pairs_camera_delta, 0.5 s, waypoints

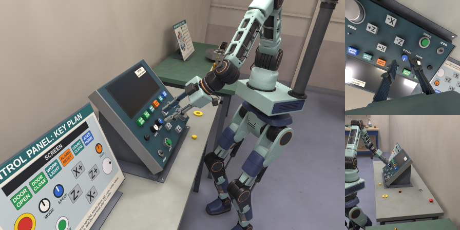R -14 -7 1048, -72 50 49, 19 81 -55, 39. Base. Camera 1480, 9 -88 -47

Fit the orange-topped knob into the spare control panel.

position x=+6 y=-80 z=+26 rotation rx=-33.2 ry=+35.5 rz=+10.3
